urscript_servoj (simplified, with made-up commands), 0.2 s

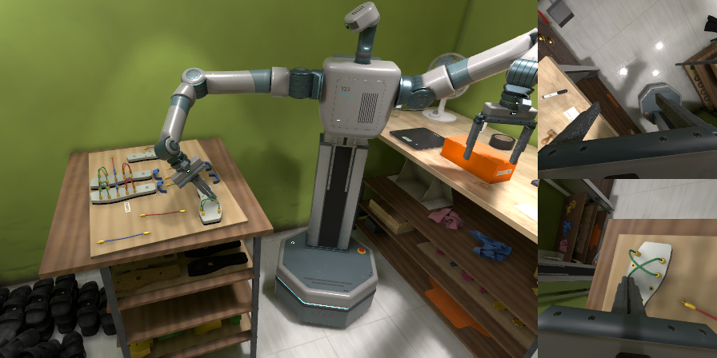R joints 90 84 -118 87 128 -74 -45, 410 -535 69, -14 57 -81, 50 -66 -56, 3. L joints -21 128 28 117 122 -76 39, 472 380 370, 0 0 -100, 0 -100 0, 128. Torso joints 735. Base. Camera 1527 -204 833, -86 -9 -51, -12 99 4
right: servoj([1.5754, 1.4674, -2.0584, 1.5208, 2.2419, -1.2888, -0.7779])
right: rq_move(250)
left: servoj([-0.3680, 2.2274, 0.4803, 2.0487, 2.1314, -1.3251, 0.6873])
left: rq_move(0)
set_torso([0.735])
set_base([0.000, 0.000, 0.0000])

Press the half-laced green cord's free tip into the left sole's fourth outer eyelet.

right: servoj([1.5918, 1.4972, -2.0426, 1.5599, 2.2185, -1.2701, -0.7656])
right: rq_move(255)
left: servoj([-0.3670, 2.2268, 0.4800, 2.0496, 2.1312, -1.3253, 0.6877])
set_base([0.000, 0.000, 0.0001])
